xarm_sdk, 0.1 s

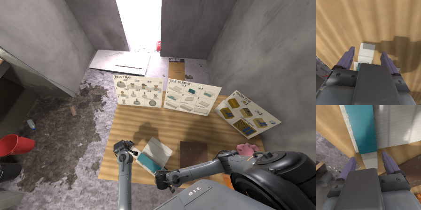R 85 12 65, 0 0 -100, 48 -88 0, 80. L 348 156 63, 0 0 -100, 48 -88 0, 80. Base. Camera 213 -27 989, 36 -18 -91, -45 -89 0
right.set_servo_cartesian([85.0, 11.7, 65.4, -179.9, -0.2, 28.9])
right.set_gripper_position(719)
left.set_servo_cartesian([348.4, 156.4, 62.9, 179.8, 0.0, 28.8])
left.set_gripper_position(723)
base.move(0.0, 0.0, 0.0)

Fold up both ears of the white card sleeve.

right.set_servo_cartesian([49.0, -8.6, 63.9, -179.8, -0.1, 28.9])
left.set_servo_cartesian([348.9, 155.9, 63.0, 179.8, 0.0, 28.8])
